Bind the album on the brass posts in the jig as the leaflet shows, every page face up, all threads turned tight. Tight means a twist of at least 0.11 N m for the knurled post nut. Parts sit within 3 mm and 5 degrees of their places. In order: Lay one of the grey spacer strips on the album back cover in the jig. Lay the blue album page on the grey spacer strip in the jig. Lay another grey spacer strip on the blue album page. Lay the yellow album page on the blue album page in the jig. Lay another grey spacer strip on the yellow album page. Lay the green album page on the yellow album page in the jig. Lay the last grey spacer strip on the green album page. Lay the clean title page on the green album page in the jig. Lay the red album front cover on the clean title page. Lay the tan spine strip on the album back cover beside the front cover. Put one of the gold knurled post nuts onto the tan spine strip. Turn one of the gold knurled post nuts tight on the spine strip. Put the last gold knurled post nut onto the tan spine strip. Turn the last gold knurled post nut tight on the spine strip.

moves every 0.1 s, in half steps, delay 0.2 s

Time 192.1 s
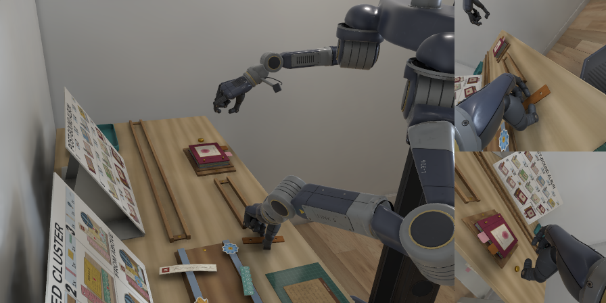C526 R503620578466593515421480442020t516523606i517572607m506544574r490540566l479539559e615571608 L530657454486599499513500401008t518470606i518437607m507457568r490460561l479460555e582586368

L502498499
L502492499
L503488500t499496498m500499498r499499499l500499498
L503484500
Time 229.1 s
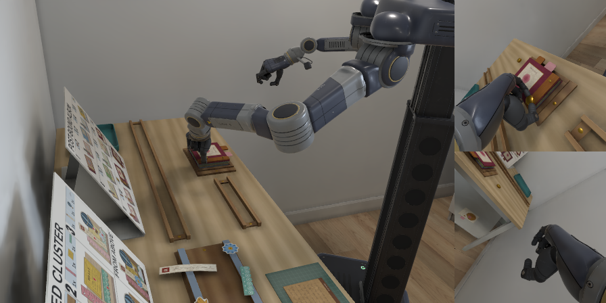C526 R547620667471593524408480467020t516523606i517572607m506544574r490540566l479539559e662571663 L489647542500600500506500400008t518469606i518437608m507455563r489457556l478459551e541582462

L500496497502460499500t500504500i499497500
L500498497500442500500t500504500i500496500
L504498499500434500500i500497500e513492478
L506498500500430500500i500497500m500500502r500501501l500501501e523526490
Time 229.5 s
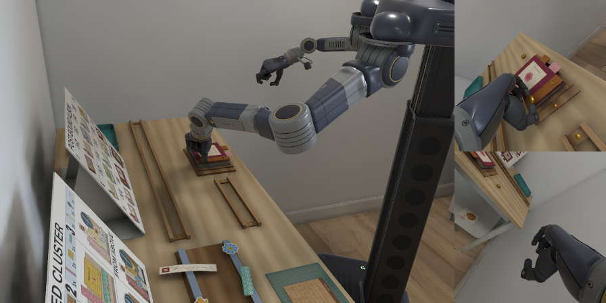C526 R546620667471593524408480467020t516523606i517572607m506544574r490540566l479539559e662571663 L488647541501600500529500404012t518472606i517435609m507455563r489457556l478459551e543581457

L504498502500428500500t499500500m500501506r501503503l500501504e527548500
L502498499500426500500i500500499m500502507r500502506l500501503
L502498499500420500500m500501507r500501504l501501506
L502498499500412500500m500500506r500500503
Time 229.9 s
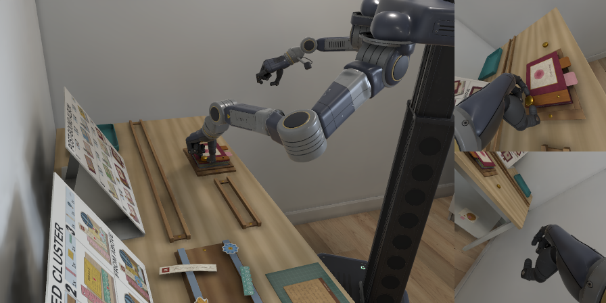C526 R547620667471593524408480467020t516523606i517572607m506544574r490540566l479539559e662571663 L489647541501600500568499427016t518474606i517431609m507456565r490459557l478459552e547586456

L502500499499406498500r500500502l501501504e496548562
L503500497497402500500r500500502
L503500497497398500500r500500502e474526586
L503502497499398498500r500500502
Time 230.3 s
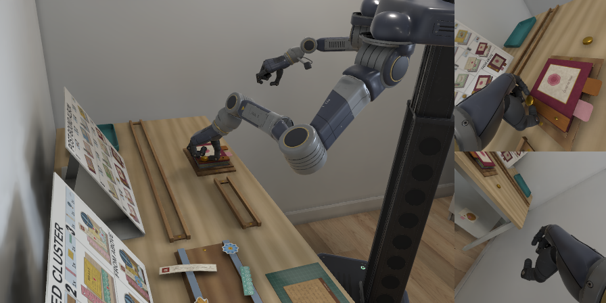C526 R547620667471593524408480467020t516523606i517572607m506544574r490540566l479539559e662571663 L489647541501600501599499483015t518474606i517432608m507457573r490460562l478461558e549597465

L503502497499398498500r500500502e462500597
L506502498496398498500r500500502
L503500497496398498500e473488600
L504500499497404497500t500496500i500504500
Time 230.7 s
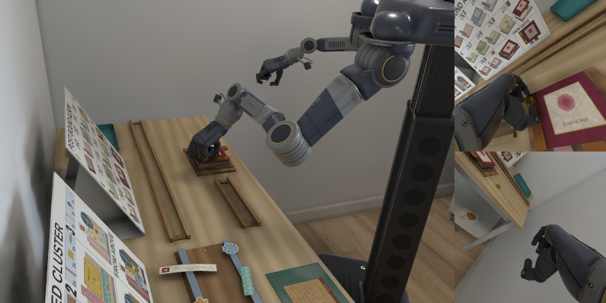C526 R547620667471593524408480467020t516523606i517572607m506544574r490540566l479539559e662571663 L489647541500600501578499563015t518474606i517432608m507456574r490460565l479461559e542601489

L506500500499430498500t500491500i501508500
L506500500500460500500t500497499i500502499
L503500497500482500500t500496498i500503498m500500497r500499498l500500498
L502500496500504500500t501494496i501506496r500500497l501500497
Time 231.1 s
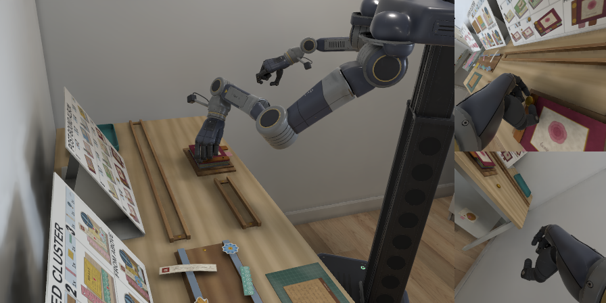C526 R547621667471593524408480467020t516523606i517572607m506544574r490540566l479539559e662571663 L490647542500600500528500596008t517470607i518436608m507456574r490460566l479461559e539599503

L500498494500546500500t501492497m500500497e501504459
L500498494500586500500t501492497i501508497m500500497r500500497l501499497
L500498494500604500500t500491497m500500497r500500497
L500498497502608499500m500500497l500500498e521502397
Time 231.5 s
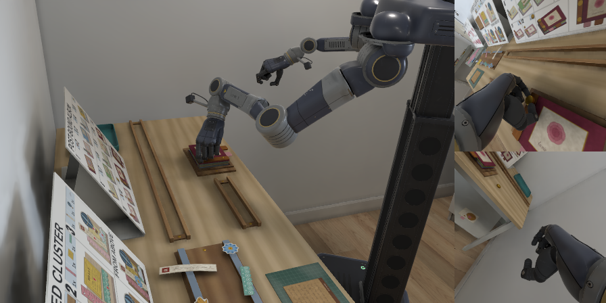C526 R547621667471593524408480467020t516523606i517572607m506544574r490540566l479539559e662571663 L490647542500600500537500593008t518469606i518437607m507456571r490460563l479461557e539599500

L499498498502610499500m500500497r500500497l500500498
L499498498501610502500i502508496m500500497l500500498e528484396
L500498500501610502500m500500497r500499497l500499498
L500498500503608500500e520460413
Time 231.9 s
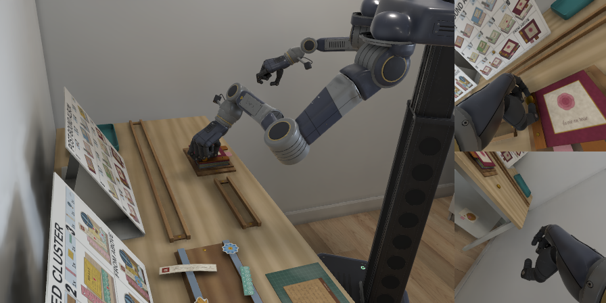C526 R547620667471593524408480467020t516523606i517572607m506544574r490540566l479539559e662571663 L489647541501600500596499529008t518469606i518437607m507456567r490460560l479460554e546599473

L500498500503600500500m500499498r500499498l500499499
L502498499503592500500
L500498500503584500500
L499498498501574502500m500499499r499499499l500499499
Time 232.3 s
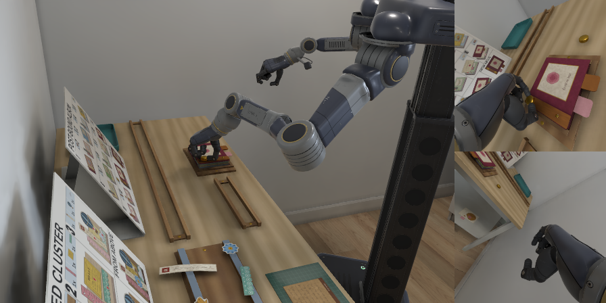C526 R547620667471593524408480467020t516523606i517572607m506544574r490540566l479539559e662571663 L489647541501600499589498454008t518469606i518437607m507456564r490459557l478459552e548589458

L499500498501568502500e479460497
L499500498501568502500
L497500500501570502500r500498499
L497500500502570499500e481512536
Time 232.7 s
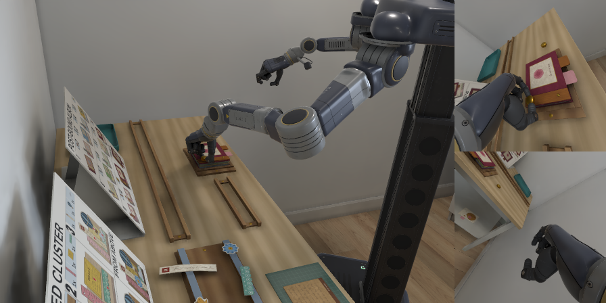C526 R547620667471593524408480467020t516523606i517572607m506544574r490540566l479539559e662571663 L489647541501600499551499414008t518468606i519436607m507454563r490458556l478458551e544581457

L500500500502560499500
L500500500503534500500
hold
L502498499500502500500
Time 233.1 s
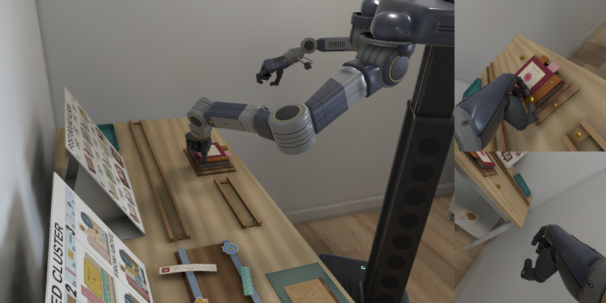C526 R547620667471593524408480467020t516523606i517572607m506544574r490540566l479539559e662571663 L488647542501600500507500400008t518469606i519437607m507454563r490457556l478458551e541583462

hold
hold
L502500499500498500500t500495498i500505498
L502500499500494500500t500499500i500501500
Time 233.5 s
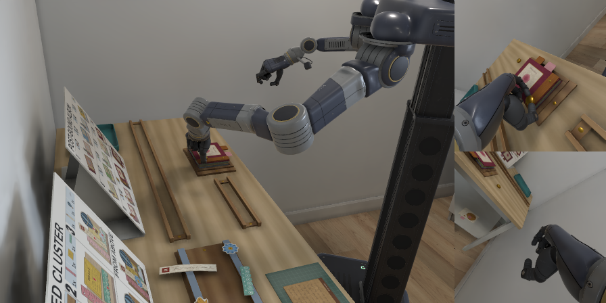C526 R547620667471593524408480467020t516523606i517572607m506544574r490540566l479539559e662571663 L488647542501600500505500400008t518468606i519437607m507454563r490457556l478458551e541583463

L500498500500490500500t500501500i500499500
L500498500501482502500t500503500i500497500e504492489
L500498500501460502500t500504501i500496500
L503498497500440500500t500503501
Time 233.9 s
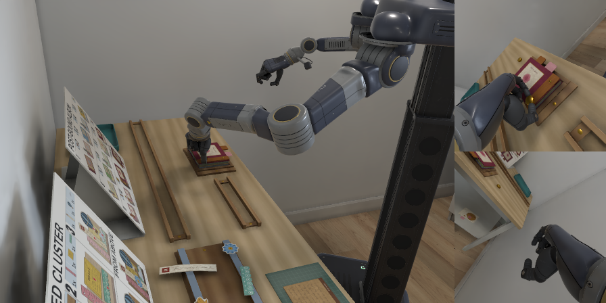C526 R547620667471593524408480467020t516523606i517572607m506544574r490540566l479539559e662571663 L488647542501600500509500400009t518470607i518436608m507454563r490457556l478458551e541583462

L506498498500432500500t500502500i500499500m500501502r500501502l500501501e514496477
L504498499500432500500t499501499i499500500m500502506r500502504l500502504e524528487
L503498500502430499500i499500500m500502507r500504505l501503504e527548500
L502498499502426499500m500501507r500502506l501501505
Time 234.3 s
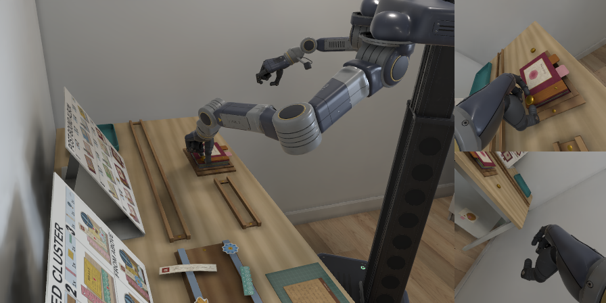C526 R547620667471593524408480467020t516523606i517572607m506544574r490540566l479539559e662571663 L489647541500600499552499414015t518473607i518432608m507455564r490457557l478459551e546583456

L502498499500418500500m500500506r500500504
L502500499498412501500r500500504l500500503
L502500499498406501500l501501502e497550561
L503500497499402498500r500500502l500500502
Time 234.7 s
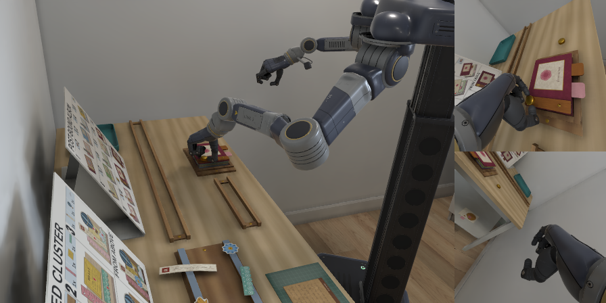C526 R547620667471593524408480467020t516523606i517572607m506544574r490540566l479539559e662571663 L489647542501600500590500457014t517474606i517433608m507457572r490459563l479460557e550595461

L503500497499398498500r500500502e476528588
L503502497499398498500l500500501
L504502499497398500500e464498595
L506502498497398497500
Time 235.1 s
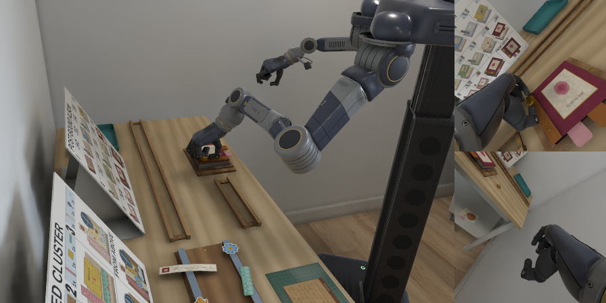C526 R547620667471593524408480467020t516523606i517572607m506544574r490540566l479539559e662571663 L489647541500600501596500529014t517474606i517432608m507456574r490460566l478461559e546602479

L503500497499398498500e472486599
L506502498499404498500t500496500i500504500
L504498499499430498500t500490500i500505500
L504500499499460498500t500496500
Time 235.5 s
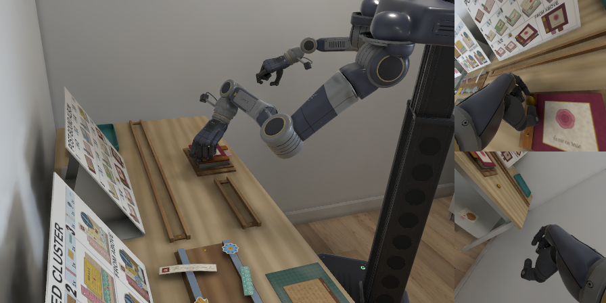C526 R547620667471593524408480467020t516523606i517572607m506544574r490540566l479539559e662571663 L489647541500600501557499582014t517474606i517432608m507456574r490460566l479461559e541601494

L502500496500482500500t500502500i500505500
L502500496500504500500t501501499i500502499
L499500496500546500500t501496497i501505497m500500498r500500498l500499498
L500500497500588500500t501491496i501507496m500500497r500500497l501500497e510510423
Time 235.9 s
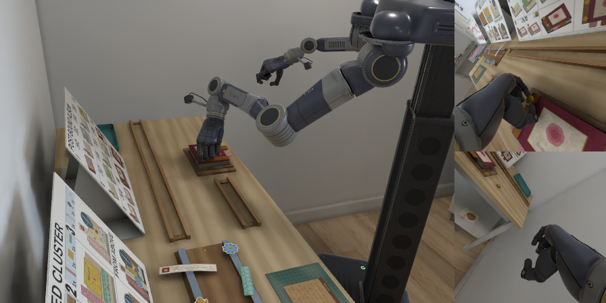C526 R547620667471593524408480467020t516523606i517572607m506544574r490540566l479539559e662571663 L490647542500600500524500597010t517472607i518437608m507456574r490460566l479461559e540599503

L500498497500606500500m500500497
L500498497500608500500t501491497i502509497m500500497r500500497l501499497e521502397
L502498499500608500500m500500497r500500497l501499498
L502498499500608500500i502509496m500500497l500500498e528486398
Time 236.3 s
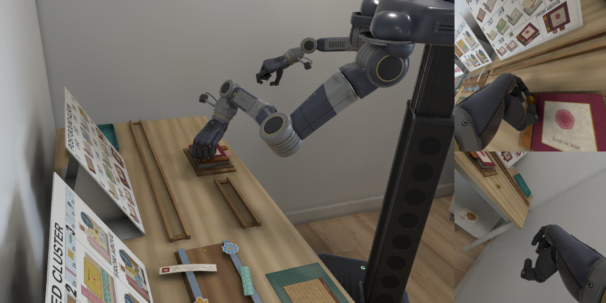C526 R547620667471593524408480467020t516523606i517572607m506544574r490540566l479539559e662571663 L489647541500600500577500563008t518470606i518438607m507456571r490460564l479461557e543601484

L500500500501610502500t500491496m500500497r500500497l500500498
L500500500501608502500e519460412
L500500500503600500500m500500497r500499497l500499498
L502500499502592499500
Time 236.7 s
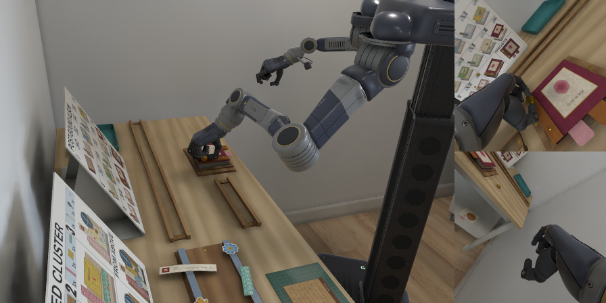C526 R547620667471593524408480467020t516523606i517572607m506544574r490540566l479539559e662571663 L489647541500600499599500487008t518470606i519438608m507456567r490460560l479460554e548596464

L502500499500582500500
L499500498501574502500i501510495m500499498r500499498l500499498
L499500498501570502500e479458497
L497500497500570500500
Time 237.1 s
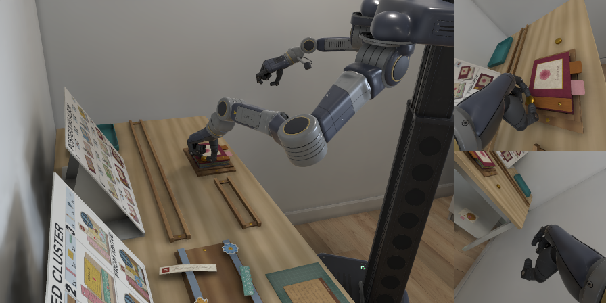C526 R546620667471593524408480467020t516523606i517572607m506544574r490540566l479539559e662571663 L489647542500600499570499429008t518469606i518437608m507456565r490459558l479459552e546584456

L497500497500572500500r499499499
L499500498500574500500
L500500500502558499500
L500500500502528499500e486500520
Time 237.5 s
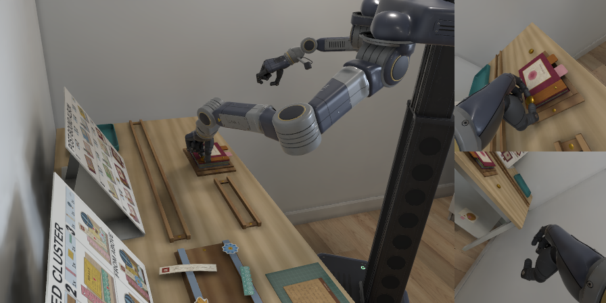C526 R547620667471593524408480467020t516523606i517572607m506544574r490540566l479539559e662571663 L488647542500600499523499403008t519469606i518438608m507455563r490458556l478458551e542583461

hold
hold
hold
Lt499496498i501505498
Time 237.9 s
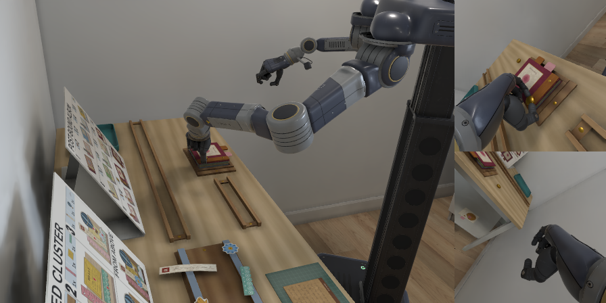C526 R547620667471593524408480467020t516523606i517572607m506544574r490540566l479539559e662571663 L488647542500600500504500400008t519469606i518438608m507455563r490458556l478458551e541583463

L500500500500496500500t500499500i500501500
L500500500500490500500t500502500i500499500
L502500499503480500500t500504501i500497500
L502500499503460500500t499504500i499496500
